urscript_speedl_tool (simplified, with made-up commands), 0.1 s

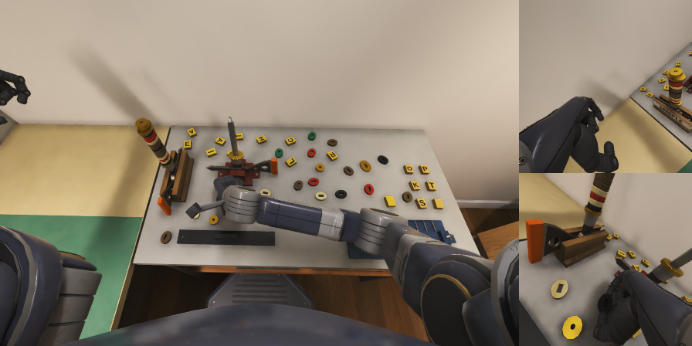R -116 642 268, -16 99 -5, -30 0 95, 18, tips 17 23 106, 17 69 107, 6 44 70, -10 41 62, -21 39 56. L -490 330 327, 8 100 -1, -19 0 -98, 26, tips 16 -19 106, 17 -75 108, 6 -43 75, -10 -40 66, -22 -39 60. Base. Head 1 60. Camera 1413, 0 87 50, 100 0 0

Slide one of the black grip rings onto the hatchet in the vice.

right: speedl(in_tool([0.061, 0.080, -0.165, 0.07, 0.00, -0.39]), a=5)
right: rq_move(246)
right: set_thumb([0.000, 0.000, 0.000])
right: set_index([0.000, 0.000, 0.000])
right: set_middle([0.000, 0.001, -0.018])
right: set_ring([0.001, -0.001, -0.025])
right: set_little([-0.009, 0.010, -0.005])
left: speedl(in_tool([0.000, 0.000, 0.000, 0.00, 0.00, 0.00]), a=5)
left: rq_move(187)
left: set_thumb([0.000, 0.000, 0.000])
left: set_index([0.000, 0.000, 0.000])
left: set_middle([0.000, 0.000, 0.000])
left: set_ring([0.000, 0.000, 0.000])
left: set_little([0.000, 0.000, 0.000])
set_base([0.000, 0.000, 0.00])
set_head([0.00, 0.00])
